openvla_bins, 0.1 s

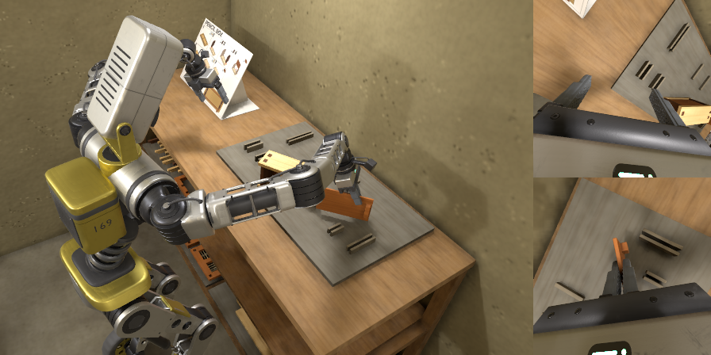R 280 67 1317, 41 78 48, -31 61 -73, 5. L -190 -282 1548, 34 61 71, 83 16 -54, 99. Base. Camera 1014, 5 -76 -65

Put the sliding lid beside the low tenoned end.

126 129 131 128 135 132 0 128 128 128 128 128 128 230 128 128 128
